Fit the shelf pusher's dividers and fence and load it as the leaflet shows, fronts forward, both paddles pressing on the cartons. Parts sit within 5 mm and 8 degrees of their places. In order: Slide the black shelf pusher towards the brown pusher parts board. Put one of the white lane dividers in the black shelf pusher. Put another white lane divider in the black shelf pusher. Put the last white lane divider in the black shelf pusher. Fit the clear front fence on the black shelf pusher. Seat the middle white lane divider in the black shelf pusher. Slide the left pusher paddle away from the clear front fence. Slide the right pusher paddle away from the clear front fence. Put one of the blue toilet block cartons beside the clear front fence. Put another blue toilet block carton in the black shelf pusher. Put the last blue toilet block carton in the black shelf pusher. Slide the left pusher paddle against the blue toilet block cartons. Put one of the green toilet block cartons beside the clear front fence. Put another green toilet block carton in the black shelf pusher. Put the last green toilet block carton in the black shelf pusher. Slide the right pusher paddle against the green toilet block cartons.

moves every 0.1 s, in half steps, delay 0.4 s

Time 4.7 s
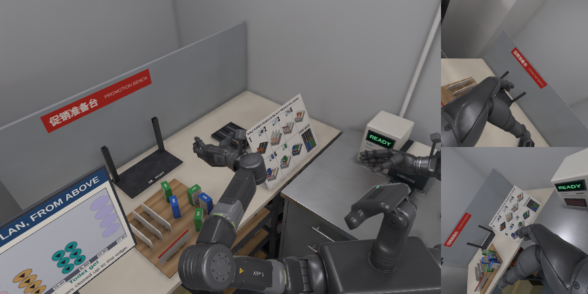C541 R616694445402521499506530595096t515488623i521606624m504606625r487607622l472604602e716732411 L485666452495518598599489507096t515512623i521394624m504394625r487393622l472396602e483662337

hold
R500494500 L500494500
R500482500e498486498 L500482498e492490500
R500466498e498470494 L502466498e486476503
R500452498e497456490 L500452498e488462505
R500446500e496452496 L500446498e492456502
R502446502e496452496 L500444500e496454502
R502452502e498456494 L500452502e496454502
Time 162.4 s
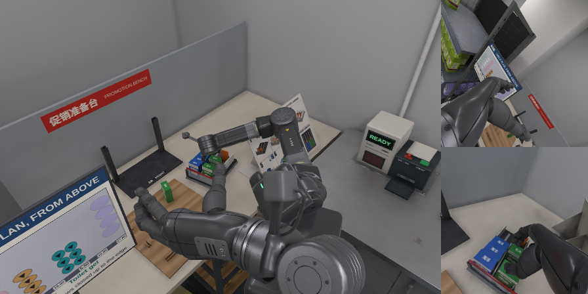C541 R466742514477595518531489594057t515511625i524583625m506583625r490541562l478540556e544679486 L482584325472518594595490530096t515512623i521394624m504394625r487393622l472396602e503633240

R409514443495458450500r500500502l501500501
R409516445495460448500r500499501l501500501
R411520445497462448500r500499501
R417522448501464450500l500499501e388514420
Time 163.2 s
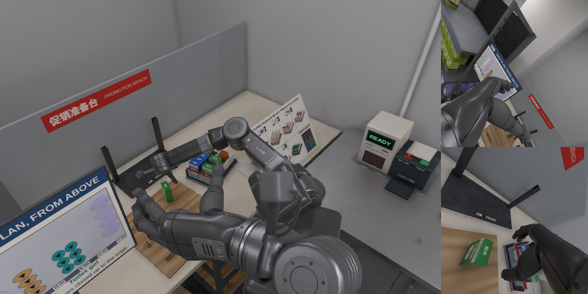C541 R430748491530594518464494593073t515502624i524591625m507591625r490540566l479539559e500678467 L481584325472518594595489530096t515512623i521394624m504394625r487393622l472396602e503633240

hold
hold
hold
hold
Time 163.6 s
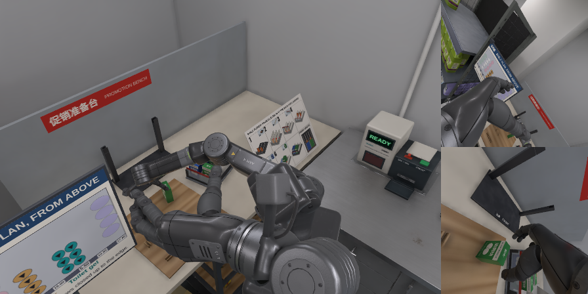C541 R422750485544587523452501588073t515502624i524591625m507591625r490540566l478539560e488682455 L481584325472518594595489530096t515512623i521394624m504394625r487393622l472396602e503633240

hold
hold
R500500504
hold
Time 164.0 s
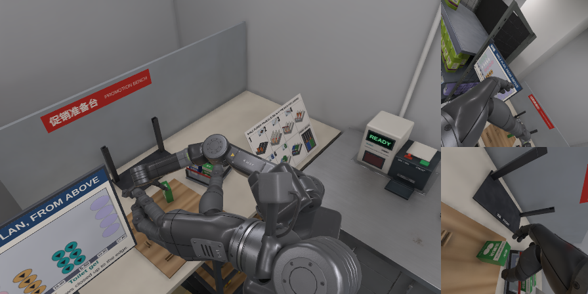C541 R422750485544587524451501587073t515502624i524591625m506591625r490540566l478539560e488682455 L481584325472518594595489530096t515512623i521394624m504394625r487393622l472396602e503633240

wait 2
R504512502
R506526504
R510538505
R510538507
R510534505
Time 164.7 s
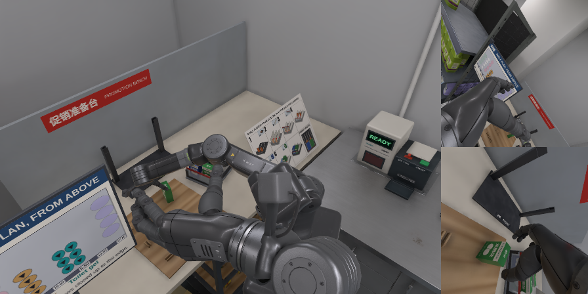C541 R422750485544587524451501587073t515502624i524591625m506591625r490540566l478539560e488683455 L481584325472518594595489530096t515512623i521394624m504394625r487393622l472396602e503633240

R508524504
R504512502
hold
hold
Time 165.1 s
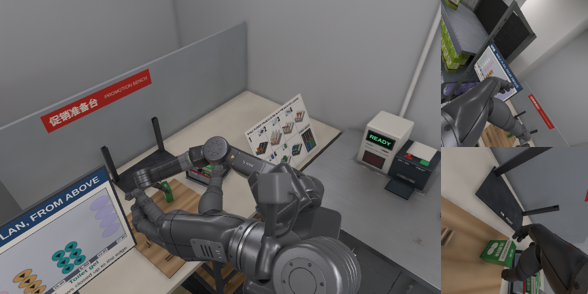C541 R424757486544587524451501587073t515502624i524591625m506591625r490540566l478539560e489687456 L481584325472518594595489530096t515512623i521394624m504394625r487393622l472396602e503633240

Rt500502500i500497500m500497500
Rt500505500i500495500m500495500
Ri500495500m500495500
Rt500504500i500495500m500495500
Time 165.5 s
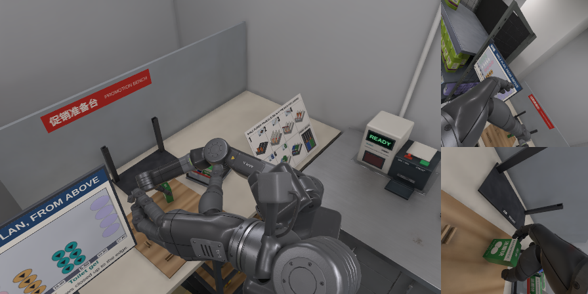C541 R424760487544587524451501587073t515502624i524590625m506591625r490540566l478539560e489688456 L481584325472518594595489530096t515512623i521394624m504394625r487393622l472396602e503633240

Rt500504500i500495500m500495500
Rt500504500i500495500m500495500
Rt500504500i500495500m500495500
Rt500504500i500495500m500495500
Rt500504500i500495500m500495500
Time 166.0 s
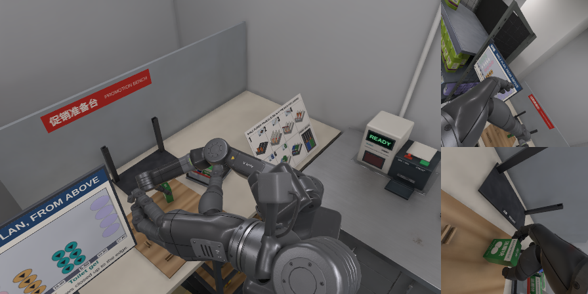C541 R424760486544587524451501587062t515507624i524584625m506584625r490540566l478539560e489688456 L481584325472518594595489530096t515512623i521394624m504394625r487393622l472396602e503633240

Rt500502500i500499500m500499500
Rt501507500i500498500m500498500r500500498l501500499
Rt501512499i500496500m500497499r500500497l501500497
Rt501513499m500496499
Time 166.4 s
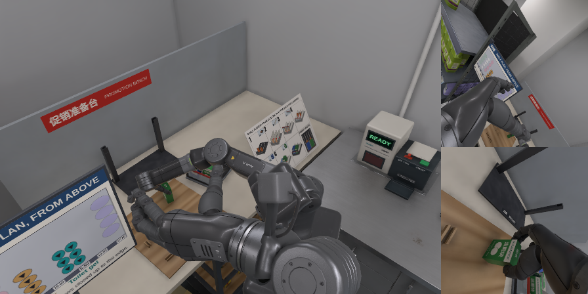C541 R424760486544587524451501587053t515510625i524579625m506579625r490540566l478539560e489688456 L481584325472518594595489530096t515512623i521394624m504394625r487393622l472396602e503633240

Rt500513498i499493499m500494498r500500497l501500497
Rt500512499m500493499r500500497l501501497
hold
Rr500500497l500500498
Rt501513499l500500498
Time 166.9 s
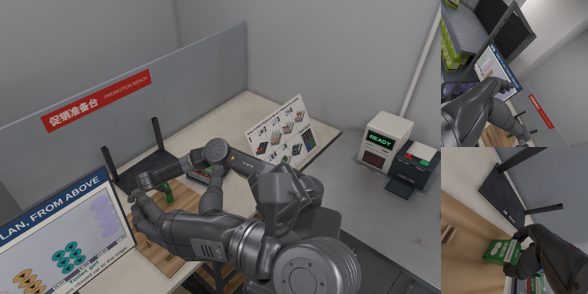C541 R424760486544587524451501587051t515512624i524579626m507579625r490540562l479539556e489688456 L481584325472518594595489530096t515512623i521394624m504394625r487393622l472396602e503633240

Rr500501497l500500498
hold
R500490502
R500476502r500501498l500501499
R502452502
R502430500e510454507
R508412506r499501499l500501499e519442515
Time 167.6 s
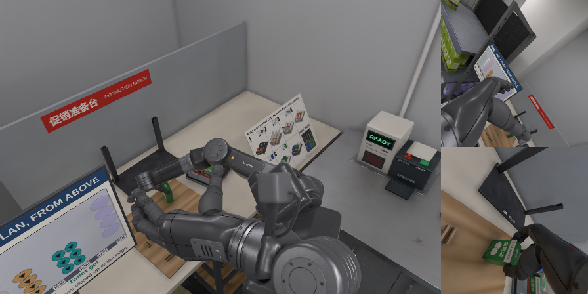C541 R424760486544587524451501587051t515512624i524578625m507578625r490541558l479540552e489688456 L481584325472518594595489530096t515512623i521394624m504394625r487393622l472396602e503633240

R519410513500496500500e529440525
R542422532500490500500
R567438551500484500500
R587458564500480500500
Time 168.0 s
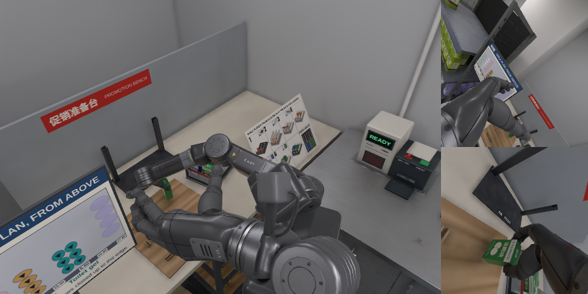C541 R424749487544587524451500587051t515512624i524578625m507578625r490541556l479541551e491680458 L481584325472518594595489530096t515512623i521394624m504394625r487393622l472396602e503633240

R596470569500478500500
R596478569498478500500e619478560
R594482569498478500500
R594486567500478500500
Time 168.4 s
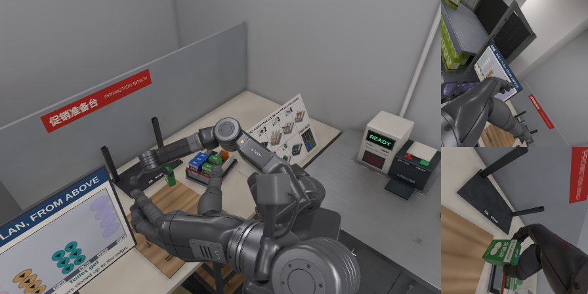C541 R434735494542587528444500583051t515512624i524578625m507578625r490542556l478542551e507670470 L481584325472518594595489530096t515512623i521394624m504394625r487393622l472396602e503633240

R594492569500478498500e630530537
R594494569500476498500
R594498569500476500500
R589500565500478500500
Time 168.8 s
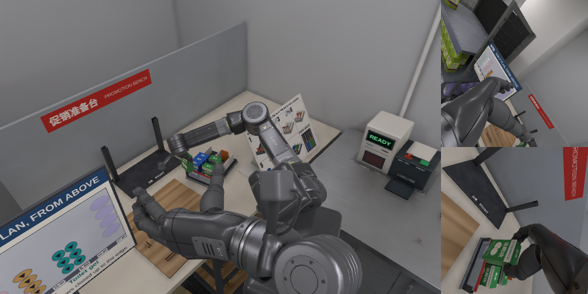C541 R453731508536587534432500573051t515512624i524578625m507578625r490542556l478542551e532668482 L481584326472518594595489530096t515512623i521394624m504394625r487393622l472396602e503633240

R583502562500480500500
R563508547500486500500
R535518526500492500500
R513520511500496500500
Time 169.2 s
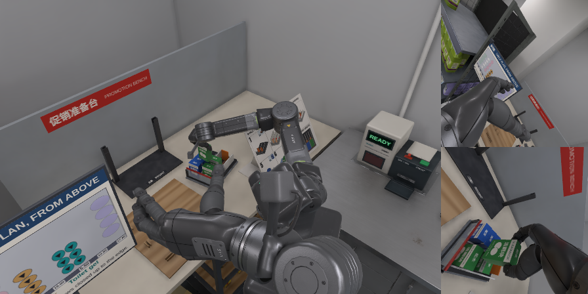C541 R473730523530587539420500561051t515512624i524578625m507578625r490542556l478542551e558676485 L482584326472518594595490530096t515512623i521394624m504394625r487393622l472396602e503633240

hold
R498502500
hold
hold
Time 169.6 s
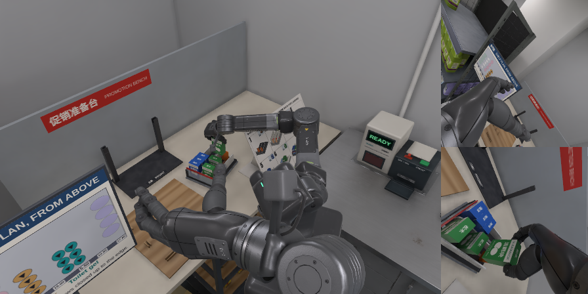C541 R484733531526587542415500553051t515512624i524578625m507578625r490542556l478542551e569680484 L482584326472518594595490530096t515512623i521394624m504394625r487393622l472396602e503633240

hold
hold
R494498498
R494498496
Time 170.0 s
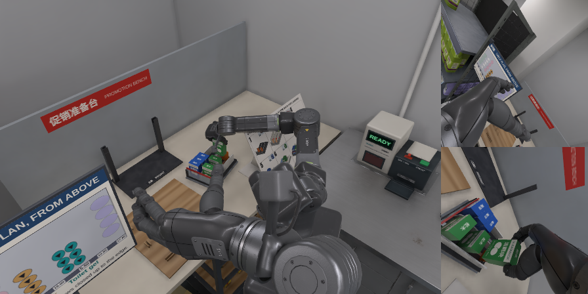C541 R485734531526587542415500553051t515512624i524578625m507578625r490542556l478542551e569681484 L481584326472518594595489530096t515512623i521394624m504394625r487393622l472396602e503633240

hold
hold
hold
R494510504502498498500
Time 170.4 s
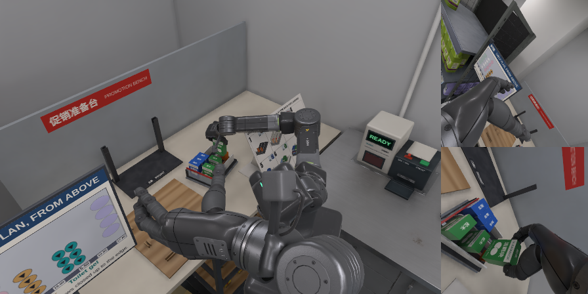C541 R484734531526587542415500553051t515512624i524578625m507578625r490542556l478542551e569680484 L482584326472518594595490530096t515512623i521394624m504394625r487393622l472396602e503633240

R493524510504498496500
R494542508
R496550502
R498554498500500498500
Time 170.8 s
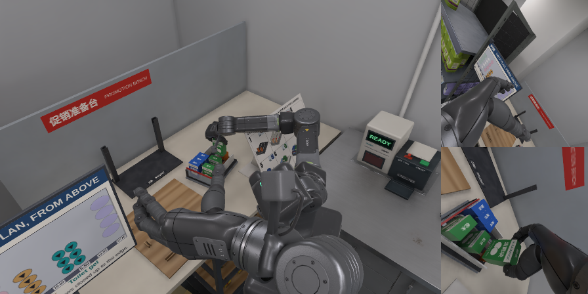C541 R484734531526587542415500553051t515512624i524578625m507578625r490542556l478542551e568680484 L482584325472518594595490530096t515512623i521394624m504394625r487393622l472396602e503633240

R498554498
R498552500500500500500
R498546500
R498534498
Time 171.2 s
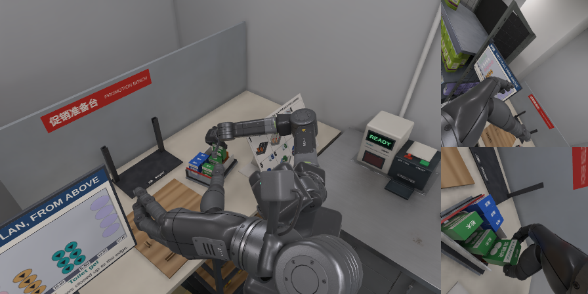C541 R484744533528586543415501552051t515512624i524578625m507578625r490542556l478542551e566682485 L482584326472518594595489530096t515512623i521394624m504394625r487393622l472396602e503633240

R496522498
R498516498
R498512498
R498506498
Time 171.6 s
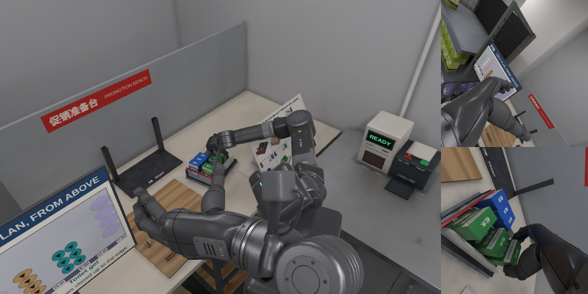C541 R484754533528586543415501552051t515512624i524578625m507578625r490542556l478542551e563683485 L482584326472518594595490530096t515512623i521394624m504394625r487393622l472396602e503633240

R496500500
hold
hold
hold
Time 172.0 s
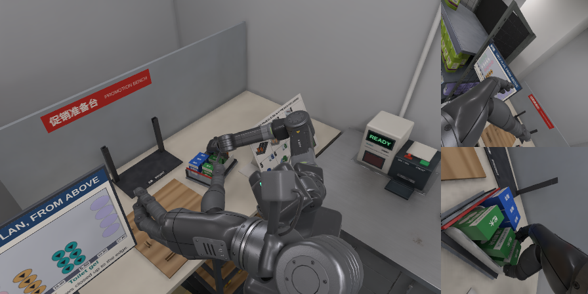C541 R484757533528586543415501552051t515512624i524578625m507578625r490542556l478542551e563684486 L482584326472518594595490530096t515512623i521394624m504394625r487393622l472396602e503633240

Rt500507500i500497500m500497499
Rt499500500i500499500m500499500
Rt500499500i500501500m500501500
Rt500499500i500502500m500502500
Rt500499500i500503500m500503500
Rt500498500i500503500m500503500
Rt500496500i500505500m500506500r500500503l500499503
Rt500498500r500499503
Ri500503500r500498507l501498506
Rt500501500r500499505l500499504
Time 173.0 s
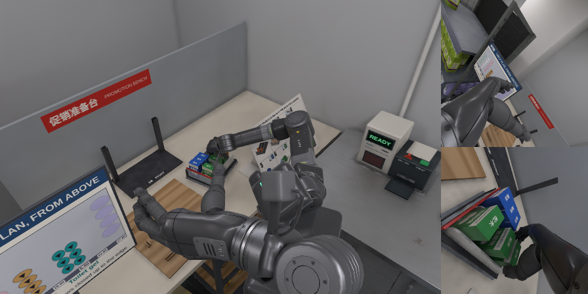C541 R484756533528586543415501552057t515509625i524581625m507581626r490542556l478542551e562684486 L482584325472518594595490530096t515512623i521394624m504394625r487393622l472396602e503633240

Rl500500503
Rr500500502l500500502
R498490498r500500502
R498474498r500500502
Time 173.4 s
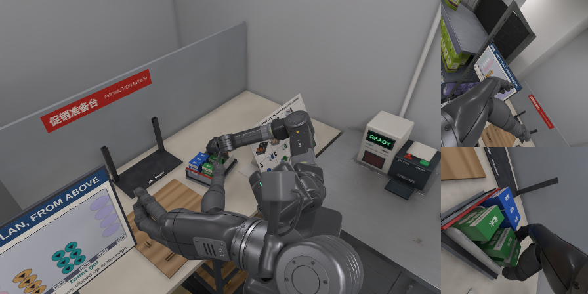C541 R484756533528586543415501552064t515507625i524585625m507586625r490540562l478539556e562684486 L482584326472518594595490530096t515512623i521394624m504394625r487393622l472396602e503633240

R506460504500508500500r500500502l501500501
R523456513502522498500l501500501
R541468522504538496500
R554492529506552496500
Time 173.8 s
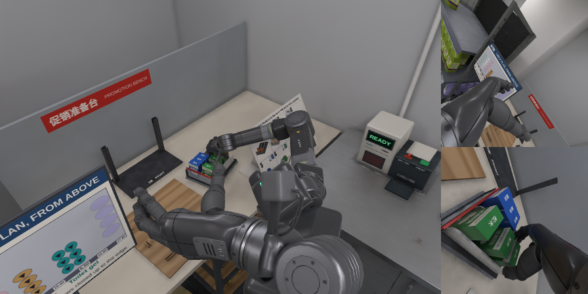C541 R484754533528586544415501552063t515508625i524586625m507586625r490540565l478539558e563683485 L482584326472518594595490530096t515512623i521394624m504394625r487393622l472396602e503633240

R554520529506550496500
R539540524504538496500
R521544511502524498500
R506540500
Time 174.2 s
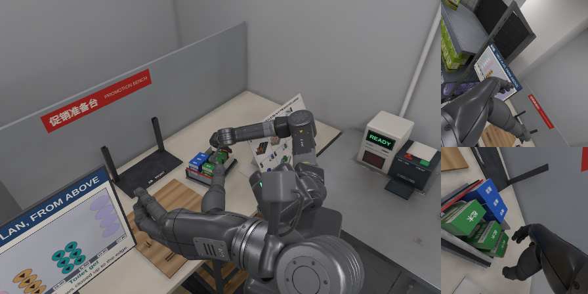C541 R492748536539584537430501571063t515508625i524586625m507586625r490540566l479539559e564683485 L482584325472518594595490530096t515512623i521394624m504394625r487393622l472396602e503633240

R493526488
R487512481
R483502479
R485500479
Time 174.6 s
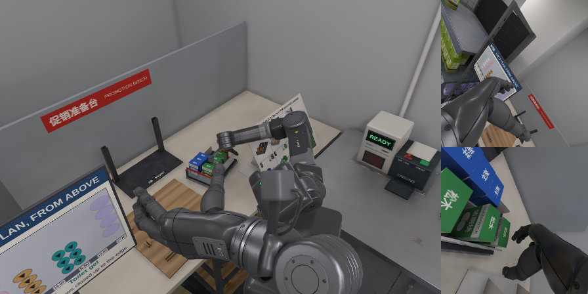C541 R498757539546583530445500583063t515508625i524586625m507586625r490540566l479539559e560685486 L481584326472518594595489530096t515512623i521394624m504394625r487393622l472396602e503633240

R485500481
hold
hold
R498500500500500498500
